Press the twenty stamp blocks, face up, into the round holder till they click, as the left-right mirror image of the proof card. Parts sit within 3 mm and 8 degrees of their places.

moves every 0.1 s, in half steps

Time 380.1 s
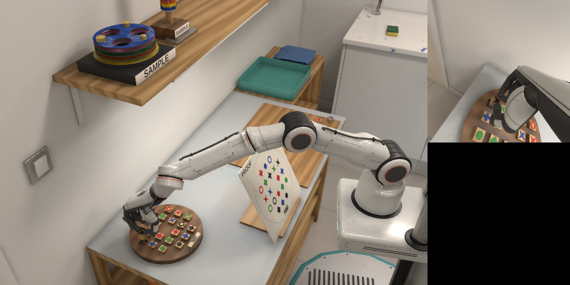C537 R432788501504599487413510548009t524543655i525584657m509562597r486559586l469556578e558685511

R498506499
R502500501
R503500502
hold
hold
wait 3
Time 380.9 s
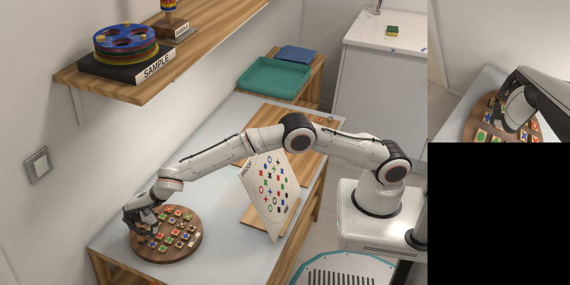C537 R431788501503599487413509548009t524543655i525584657m509562597r486559586l469556578e558686510

R504496505
hold
hold
hold
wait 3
R503506499496500502500
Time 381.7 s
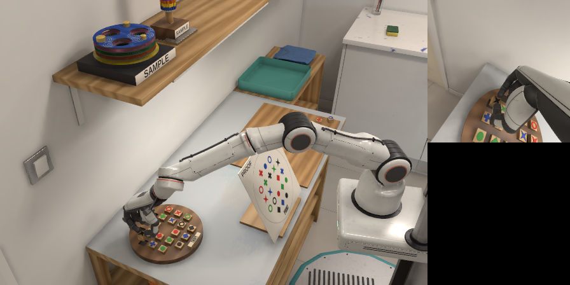C537 R431788502503599487413509548009t524543655i525584657m509562597r486559586l469556578e558685511

R503512499494500506500
R503516502494502506500
R502514504
R502512501497500501500
R502510501
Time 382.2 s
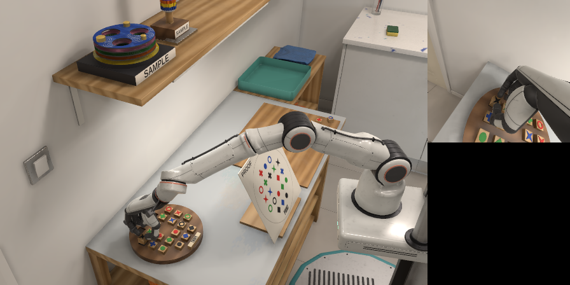C537 R431792501500598482413509548009t524543655i525584657m509562597r486559586l469556578e558686511

R501508506
R501508506502500501500
R503506499511500505500
R504502491522500507500
R503498492516500505500
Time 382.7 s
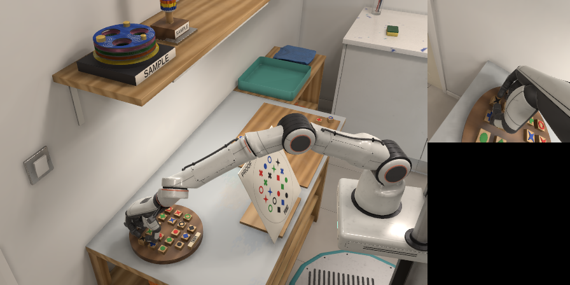C537 R431795501497599490413503549009t524543655i525584657m509562597r486559586l469556578e558686509

R502498497
R503498502502500501500
hold
hold
hold
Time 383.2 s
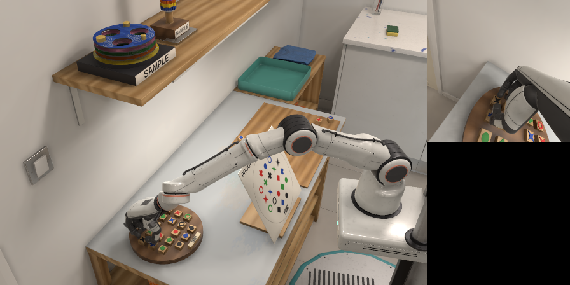C537 R431795501496600493413500549009t524543655i525584657m509562597r486559586l469556578e558686508

Rt500502500
R502496501t500501500i500499500
Rt500499500i500501500
R502496501t500498500i500502500
R502494501t500497500i500503500
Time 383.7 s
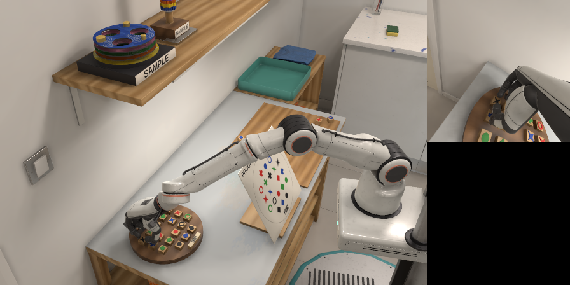C537 R431795501496600493413500549010t524542655i525585657m509562597r486559586l469556578e558686508

R502492501t500494500i499509500m500500503r500500503l500500502
R498488503501500498500t499489501i498513499m500500506l501499503
R494484506t499491501i498512499m500500506l501498504
R485486509506498499500t499496499m499500505r500500503l501499503
R475492513509496497500r500500503l500500503
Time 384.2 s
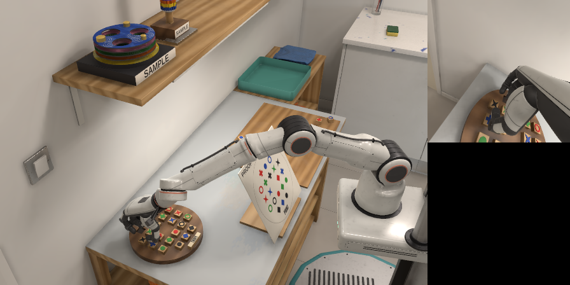C537 R429792502497600495412500548028t523531656i523599656m509562604r486558590l470555582e557688508

R472500513509496497500t500501499i500501500
R478506512507498497500r500499502
R488512507l501500501
R501520503r500499501
R506524502
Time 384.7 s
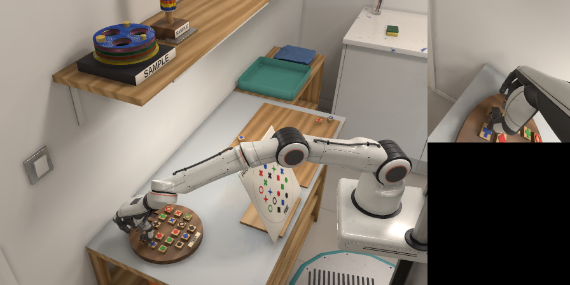C537 R424795504500600500411500546027t523533654i523600656m508562605r486557593l470555584e554697508

R508530503
R509540504
R509548504t500499503
R509548504t500499505
Rt501498506
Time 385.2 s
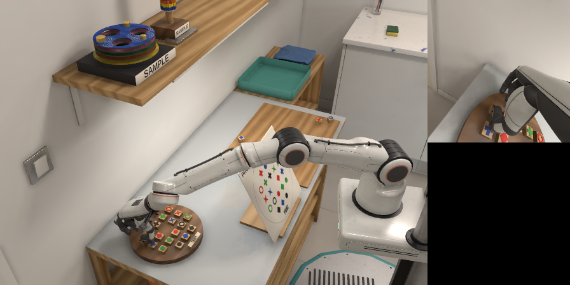C537 R425796504500600499411501546025t523535650i523600656m508562605r486557593l470555584e553698508

Rt501497507
Rt501496508
R506540506t501499507i500497500
R501510506t501502505i500495500
R497482505t501503504
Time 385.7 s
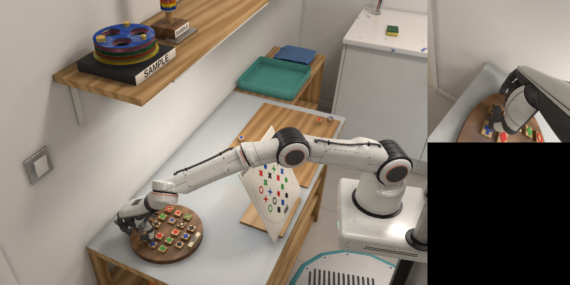C537 R425795504501600498411502546022t523536653i524598656m508562605r486557593l470555584e553698508

R504476500i501495500
R515478495t501504500i501495500
R526486489
R530496486t500503500i500497500
R525502490t500502500
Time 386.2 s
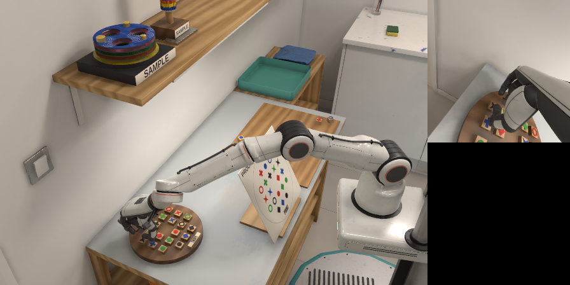C537 R429792502500600500412500547015t525540655i525592657m508562605r486557593l470555584e557690507

R518504495t500498499i500498499
R510508499t500502498i501495498m500500498r500500498l500501498
R504512500t500500499i500499500m500500501r500500501l500501500
R503512502t500504499i500497499m500500499r500500499l500500499
R502506501t500501501i499502501m500500502r500500501l500500501
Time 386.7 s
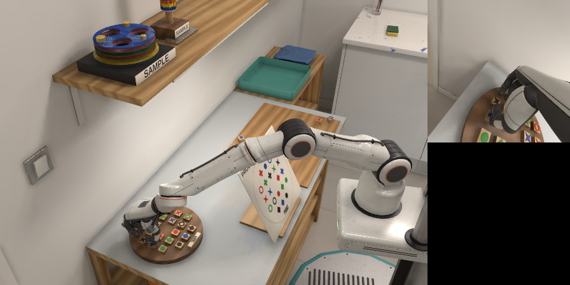C537 R431795501500600500412500547012t524542654i525590656m508561604r486557593l470556584e557689506

R502502501
Rr500500501
Rt500499501
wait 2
Rt500504501i501495500
hold
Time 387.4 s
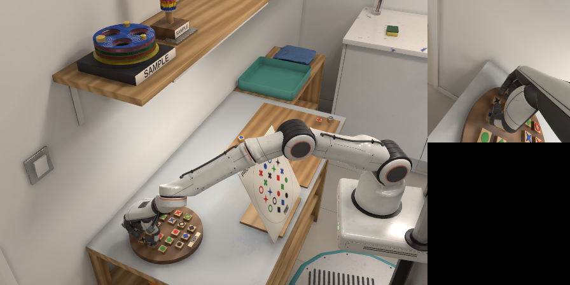C537 R431795501500600500412500547010t524544654i525589657m509561605r486557594l469556584e557689506

Ri500495500
Rt500503500i500495500
Ri500495500
Rt500498500i501494500m500501500
Rt500499500i500498499
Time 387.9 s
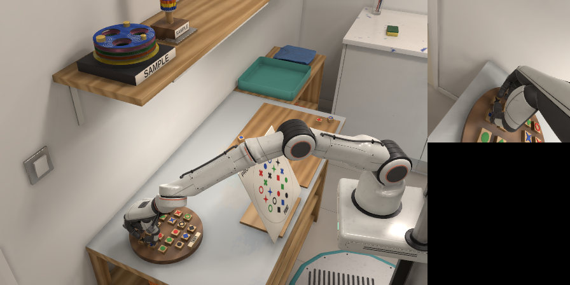C537 R431795501500600500412500547006t524545655i525584658m509561605r486557594l469556584e557689506

Rt500501499i500498498m500501497r500500498l501500498
Rt500503499i500497498m500500496r500500496l501500497
R503500502m500500496r500500496l501500496
Rm500500496r500501496l500501497
hold
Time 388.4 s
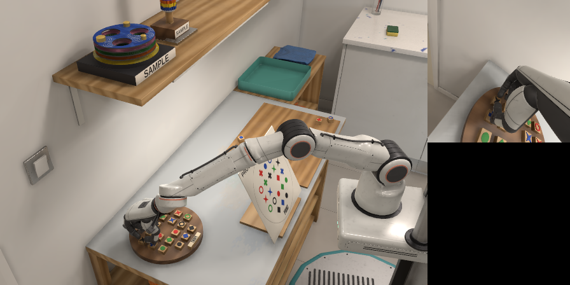C537 R431795501500600500412500547006t524546654i525584657m509562600r486557589l470556580e557689506

hold
hold
hold
R503498502
R503496502
R503494502
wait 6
R502492501
R502490501
Rt500502500m500500499r500500499l501500499
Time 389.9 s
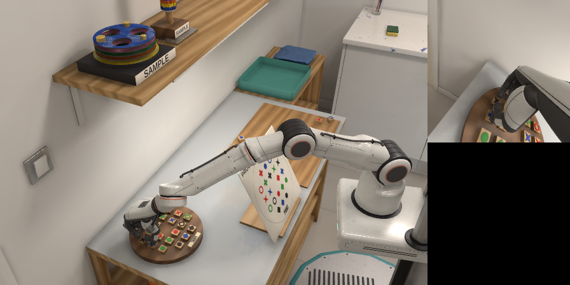C537 R431794501500600500412500547004t524547654i526582656m509562599r486558588l470557580e557689506

Rt500502500
hold
Rt500504501i500496501m500500508r500499506l500499506
Rt500505501
Rt500505500i500495500m500500506
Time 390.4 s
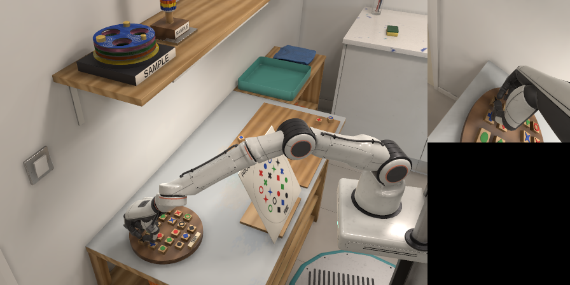C537 R431794501500600500412500547000t524552655i526579657m509561605r486557593l470556584e557689506

Rt500505500i501495500
Rt500504500
Rt500504500
Rt500504500
R502496501t500500499i500498499
R502490501t500494500i499505499
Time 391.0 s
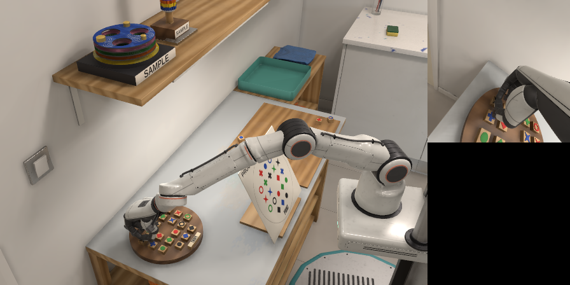C537 R431794501500600500412500547000t524557655i527575658m509561605r486557593l470556585e557688506

R505482503t499484500i497516499
R517466518t499478501i497523499
R531452537t499482502i497520500
R547440559t500489501i499511500
R563438576t500497499
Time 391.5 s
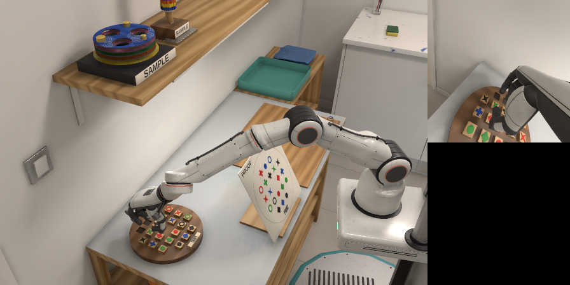C537 R437785508499600500411499547026t523533657i523600657m509562605r486557593l470556585e563676510

R573440590
R578444593
R580450594499498497500
R582452598
R584456599
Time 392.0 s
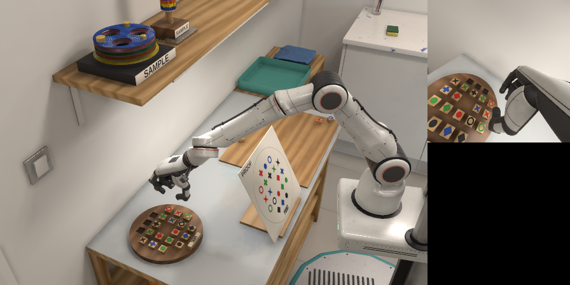C537 R458770533499600500411499546027t523533655i524600657m509562605r486557593l470556585e581655521

R586458599
R586462599
R586466596
R586470596
R589472598
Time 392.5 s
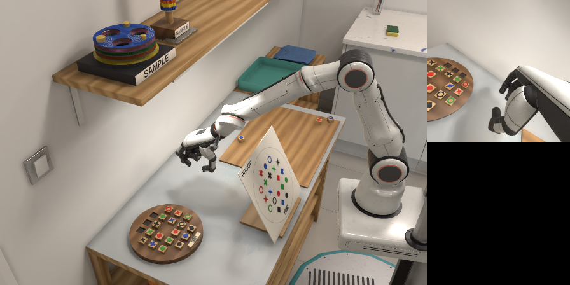C537 R481760560499600499411499546027t523533655i524600657m509562605r486557593l470556585e601643529

R591474599501498498500
R592476597
R591480595
R593482596
R595486597
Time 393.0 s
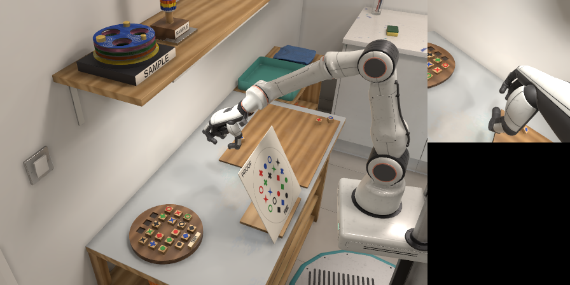C537 R503755583499600500411499545027t523533655i524600657m509562605r486557593l470556585e617638532

R596488595
R597492593502498497500
R596496591
R595498592
R596500591
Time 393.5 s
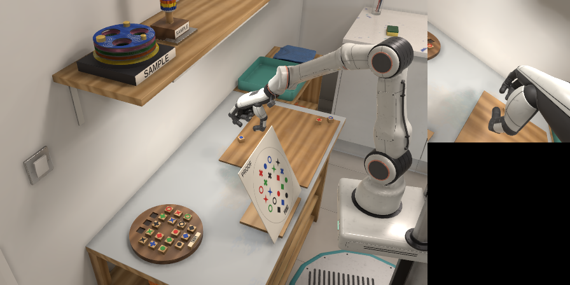C537 R532752612499600500410499544027t523533655i524600657m509562605r486557593l470556585e625637535

R597504589
R599508590
R600512588
R601516587
R599518586499498497500
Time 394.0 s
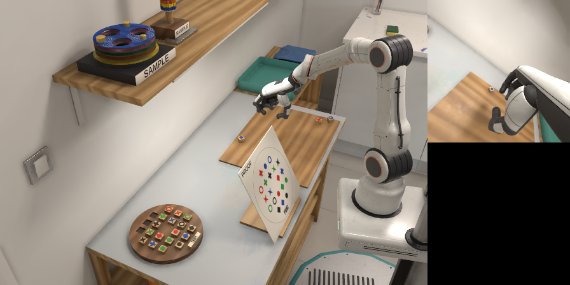C537 R559754636499600500410499544027t523533655i524600657m509562605r486557593l470556585e627639544

R601522584
R600524581
R598526580
R598532580
R598536577
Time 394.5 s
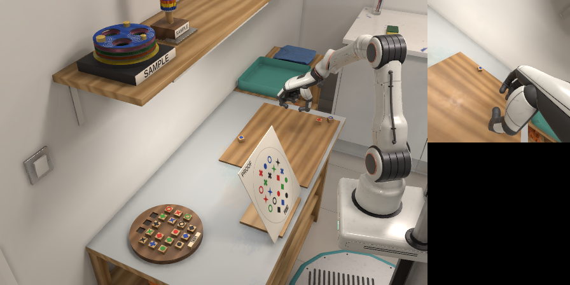C537 R586762659499600499410499543027t523533655i524600657m509562605r486557593l470556585e632645562

R598542573
R598546573
R593552570
R589556565502500497500
R575558553
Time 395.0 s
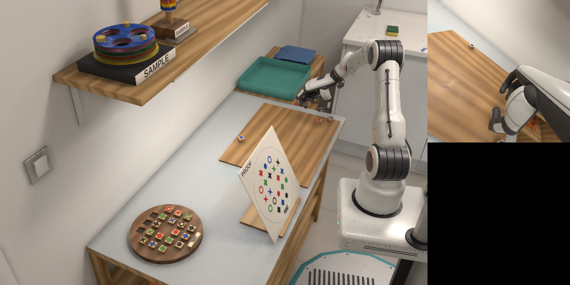C537 R613776679499600499410500543027t523533655i524600657m509562605r486557593l470556585e641659581

R563558546
R544554531503500499500
R527546520
R513532509
R503520502
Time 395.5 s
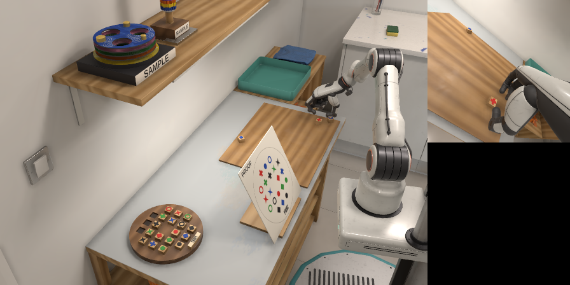C537 R624790687499600499409500542027t523533655i524600657m509562605r486557593l470556585e646670591

R500508500
R498502499
hold
hold
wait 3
R496498495
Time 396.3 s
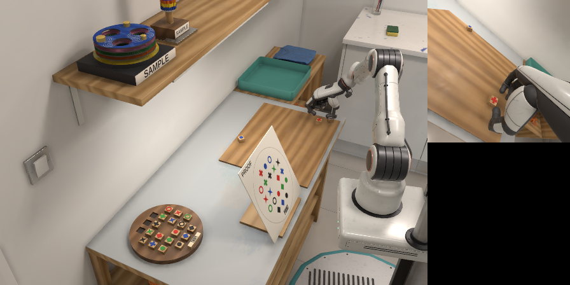C537 R624791688500600500410500543027t523533655i524600657m509562605r486557593l470556585e646671591

hold
hold
hold
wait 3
R494508501500498500500t501508500i500495500
R491518503
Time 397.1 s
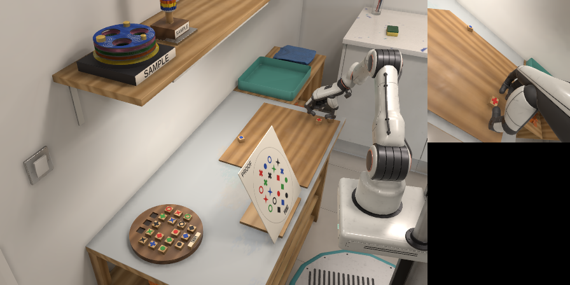C537 R623792688500600500409500542022t524537655i524598657m509562605r486557593l470556585e646671592

R492522502i501495500
R494518501i501495500
R497512501i500495500
R498508499i500495500
Rt500502500i500495500
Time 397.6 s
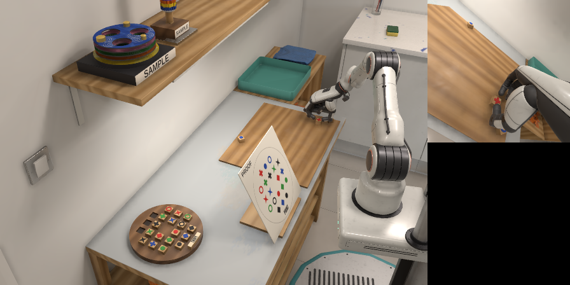C537 R622797688500600500409500542014t524541655i524591657m509562605r486557593l470556585e645674594

Rt500503500i501495500
Rt500504500i501495500
Ri501495500
Rt500503500i500495500
Rt500500499i500499499
Rt500501498i500498498m500500497r499501497l500500497
